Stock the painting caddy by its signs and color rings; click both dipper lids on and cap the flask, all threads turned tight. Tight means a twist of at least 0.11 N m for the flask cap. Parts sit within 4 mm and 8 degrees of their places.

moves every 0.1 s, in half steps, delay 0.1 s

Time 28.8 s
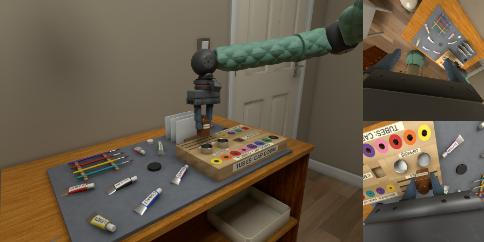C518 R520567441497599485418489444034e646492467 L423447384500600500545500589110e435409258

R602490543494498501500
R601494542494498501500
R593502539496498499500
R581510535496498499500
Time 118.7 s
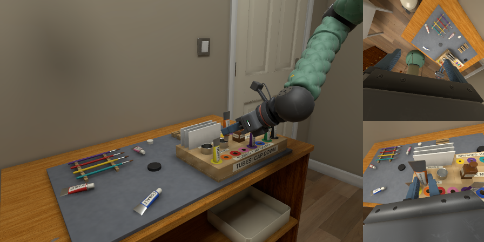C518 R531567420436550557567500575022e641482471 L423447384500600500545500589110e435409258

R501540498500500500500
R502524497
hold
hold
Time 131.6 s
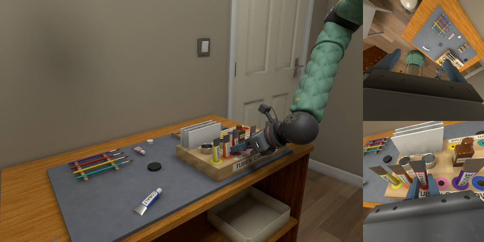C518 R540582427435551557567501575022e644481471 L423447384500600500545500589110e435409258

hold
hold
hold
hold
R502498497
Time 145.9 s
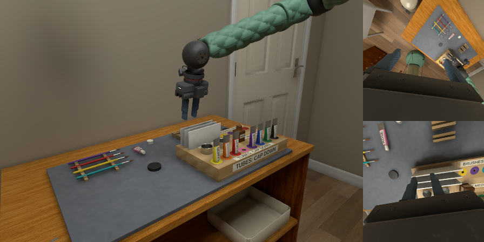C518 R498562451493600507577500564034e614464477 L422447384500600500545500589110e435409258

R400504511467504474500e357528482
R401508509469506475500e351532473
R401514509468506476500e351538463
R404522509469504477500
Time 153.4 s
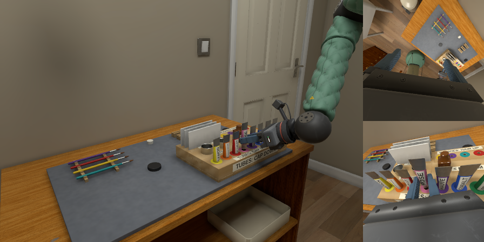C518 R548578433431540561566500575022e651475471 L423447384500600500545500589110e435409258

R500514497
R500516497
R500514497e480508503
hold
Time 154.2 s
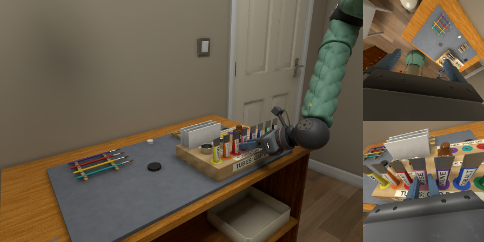C518 R548582433431540561566500575022e648477471 L423447384500600500545500589110e435409258

hold
hold
R500496497
hold
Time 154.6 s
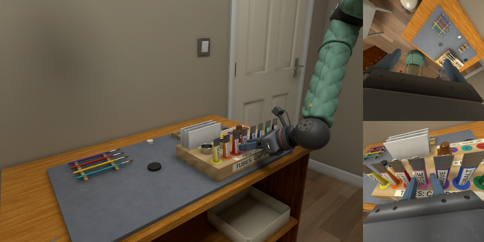C518 R548582433431540561566500575035e648477471 L423447384500600500545500589110e435409258

hold
hold
R510492490
R520486483
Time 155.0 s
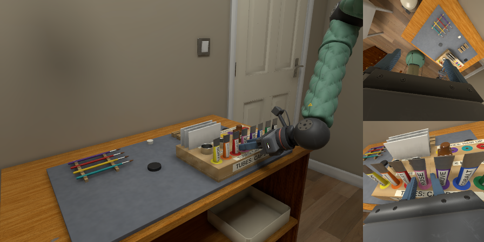C518 R549582432431540561566500575035e649477471 L423447384500600500545500589110e435409258

R529482474
R531480471
R531480471
R527482473
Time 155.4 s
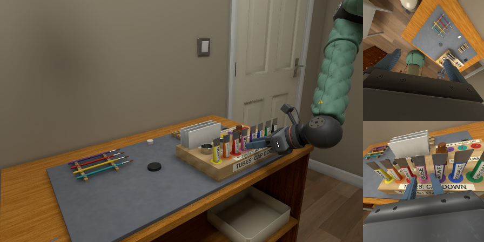C518 R555578427431540561566500575035e652476470 L423447384500600500545500589110e435409258

R517486483
hold
hold
hold
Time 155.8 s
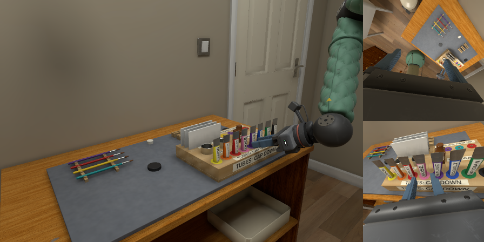C518 R557577426431540561566500575035e653476470 L423447384500600500545500589110e435409258

R497470498501502498497
R491444498498504496500
R473428500488514489500e500466507
R453432503479524482497
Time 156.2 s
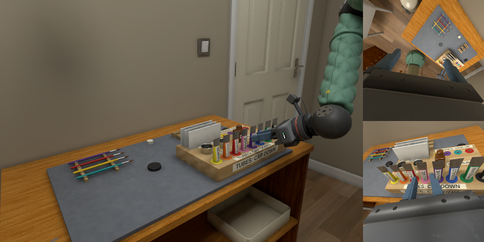C518 R554568426436545562570500572032e655471471 L423447384500600500545500589110e435409258

R435454504472532477500
R423476503466538472497
R417494501460540473500
R416500500456544475497
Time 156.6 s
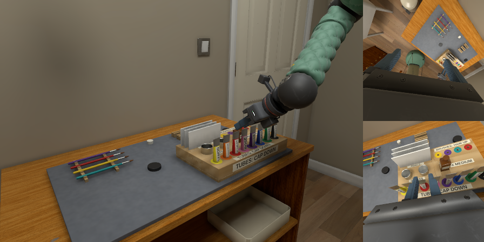C518 R539562427462569562585501552026e641472474 L422447384500600500545500589110e435409258

R414506499452546477500e414542502
R406506496445548480500e419548495
R404508492443550483500e418538497
R394502489441552489500e412526498
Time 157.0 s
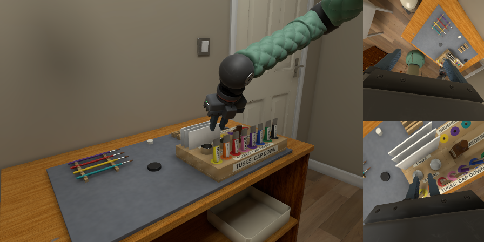C518 R519564427492592539598501519023e625480474 L423447384500600500545500589110e435409258

R392502488439550495500e423526493
R386502490437552501497e434528491
R387500492440550508500
R387498492443550513500
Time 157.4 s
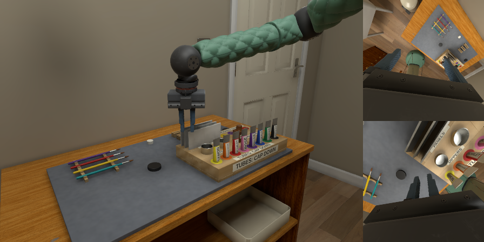C518 R495565426499600497598501482020e612485472 L422447384500600500545500589110e435409258

R384498492444550519500
R382498492445550524500
R379496496447550528500e469554477
R378498497450550535500e470560473
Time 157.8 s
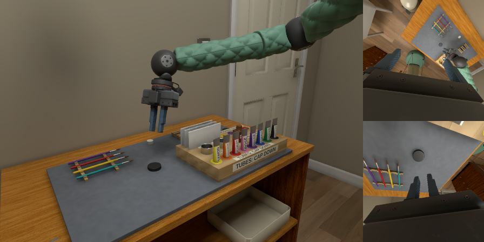C518 R470564425477590462585500447020e606494469 L423447384500600500545500589110e435409257

R380508501456548537500e473570465
R393530503463544537500e474582458
R414548502472536531500
R446564500483526523500
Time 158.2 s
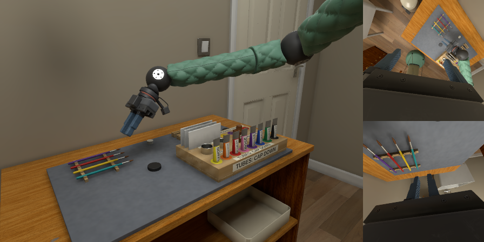C518 R447569426444568452565500424020e602507462 L423447384500600500545500589110e435409257

R471566499492516514500
R492556497497506508500
R499542494
R502518497
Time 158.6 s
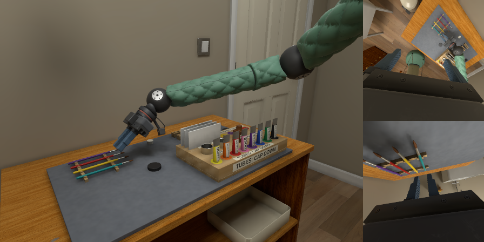C518 R443581427436561453559500420020e601516457 L423447384500600500545500589110e435409258

R502506497
hold
hold
R488512486501500498497
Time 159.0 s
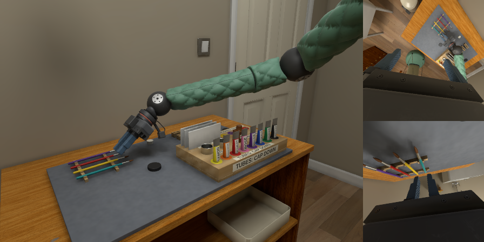C518 R443582426436561453559500420020e601517457 L423447384500600500545500589110e435409258

R476526475
R465536467
R465536470500502500500
R467532471e446526468
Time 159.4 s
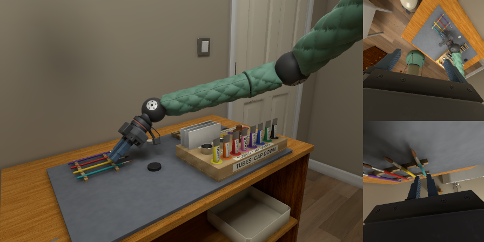C518 R436589421437562453559500420017e594522452 L423447384500600500545500589110e435409258

R472526477
R480518483
R485516484
R492506491
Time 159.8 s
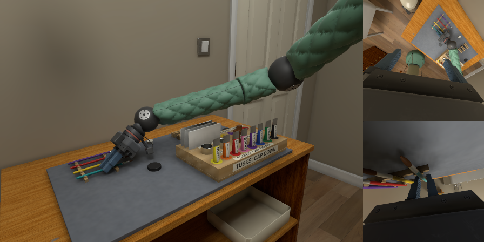C518 R431595418437562454559500419017e589524449 L423447384500600500545500589110e435408258

hold
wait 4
R501494498
hold
hold
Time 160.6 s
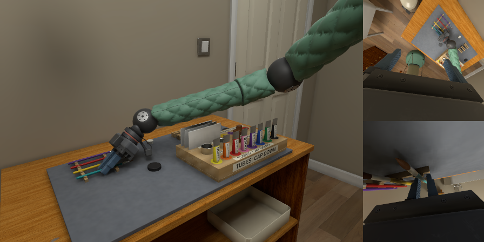C518 R431595417437562454559500419017e588524448 L423447384500600500545500589110e435408258

hold
R502496497502500501493
hold
hold
R501496498500500500497
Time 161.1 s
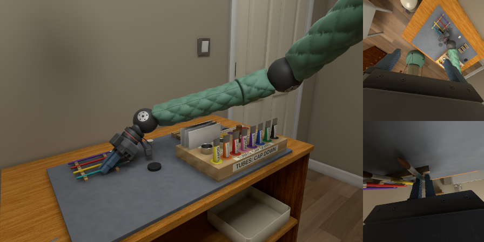C518 R431595417436562454559501419010e588524448 L423447384500600500545500589110e435408258

hold
R502498497500500500497
R502486497
R502466497
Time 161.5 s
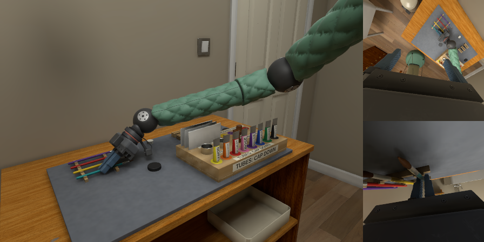C518 R431595418436562454559501419007e588524448 L423447384500600500545500589110e435408258

R512444501502500497500
R530434510507498490500
R553430522512496484500
R577434534517496477500e527428552
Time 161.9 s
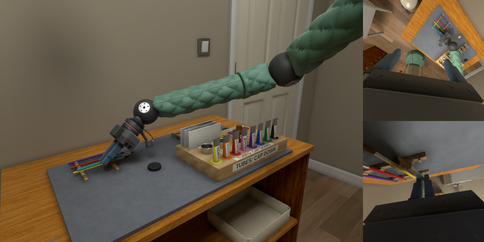C518 R435584419439566455560500420007e593515456 L423447384500600500545500589110e435408258

R592440540519494474500e532424551
R600444543521494471500
R603450546524494471500
R606452548524492471500
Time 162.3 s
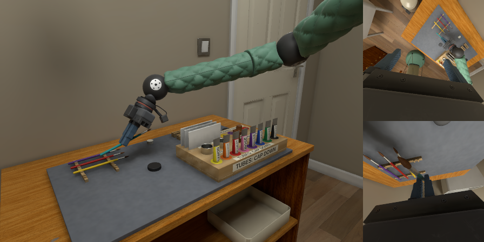C518 R454573428454581464562500422007e603499466 L423447384500600500545500589110e435409258

R609454548525492469500
R606454548525494469500
R608454549525494469500e532444521
R608454549524494471500e531446518
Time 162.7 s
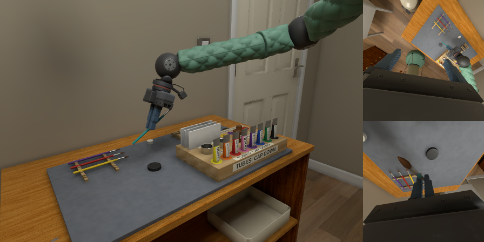C518 R475564438474594478566501425007e614486472 L423447384500600500545500589110e435409257

R606452548524492471500e532454514
R609452551527492470500e533454512
R609450551527492470500
R609450551527494470500
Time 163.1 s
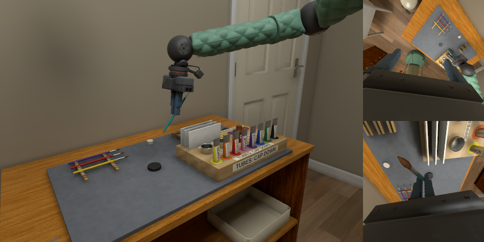C518 R497555449493600495569501428007e625474475 L423447384500600500545500589110e435409257

R608450549527494470500
R605448550529494471500
R605450550527494473500
R610452553529494471500
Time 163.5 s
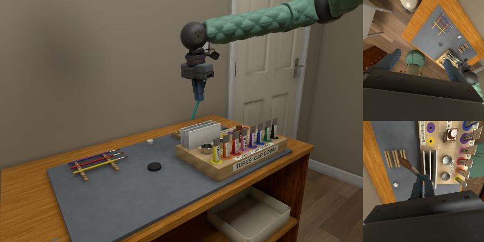C518 R519545460512598515572501431007e636466476 L423447384500600500545500589110e435409257

R613460553530492473500
R613474553531492471500
R606500551530494473500
R597534547528494476500
